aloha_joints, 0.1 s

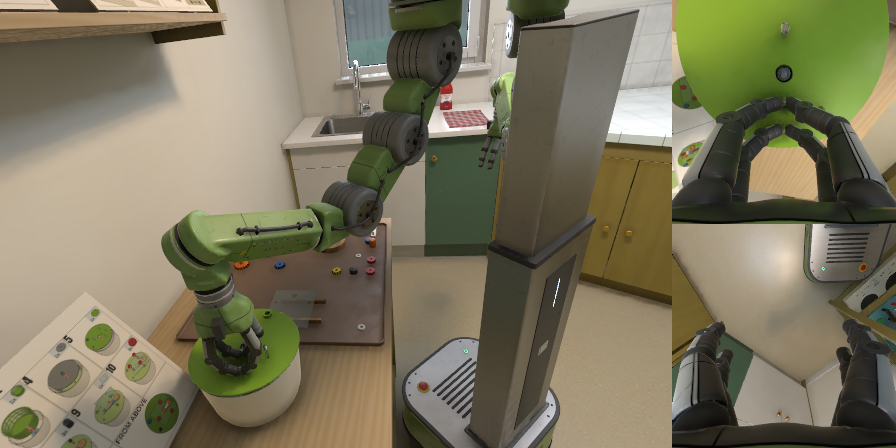R joints 48 -43 57 101 113 156 -25, 250 -383 138, 0 0 -100, 0 100 0, 126, tips 18 -74 147, 18 74 147, -18 74 147, -18 -74 147. L joints 95 34 6 70 124 142 90, 31 727 141, 0 0 -100, -48 -88 0, 0, tips 18 7 146, 18 -8 146, -18 -8 146, -18 8 146. Torso joints 830. Base. Camera -460 796 647, 74 -46 -49, -58 -81 -12
[1.664, 0.602, 0.105, 1.214, 2.172, 2.482, 1.578, 0.00, 0.018, 0.007, 0.146, 0.018, -0.008, 0.146, -0.018, -0.008, 0.146, -0.018, 0.008, 0.146, 0.835, -0.746, 0.999, 1.768, 1.971, 2.725, -0.435, 1.00, 0.018, -0.074, 0.147, 0.018, 0.074, 0.147, -0.018, 0.074, 0.147, -0.018, -0.074, 0.147, 0.830, 0.000, 0.000, 0.000]

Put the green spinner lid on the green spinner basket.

[1.665, 0.603, 0.096, 1.213, 2.190, 2.463, 1.593, 0.00, 0.018, -0.005, 0.141, 0.018, 0.009, 0.136, -0.018, 0.008, 0.138, -0.018, -0.010, 0.137, 0.835, -0.746, 0.998, 1.768, 1.971, 2.725, -0.435, 1.00, 0.018, -0.074, 0.147, 0.018, 0.074, 0.147, -0.018, 0.074, 0.147, -0.018, -0.074, 0.147, 0.830, 0.000, 0.000, 0.000]
